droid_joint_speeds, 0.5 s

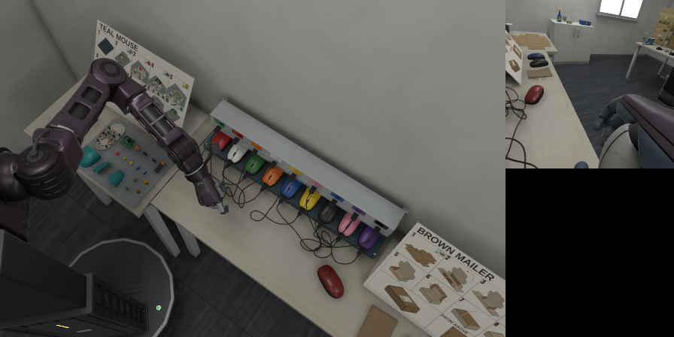R joints 78 15 122 122 113 26 -132, 73 -530 213, 0 -50 -87, -100 -1 0, 25, tips 13 14 90, 14 66 91, 5 37 62, -8 33 55, -18 33 50. Torso joints 798. Base. Camera -352 -513 1293, 43 -9 -90, -16 -99 2

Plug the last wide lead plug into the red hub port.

done
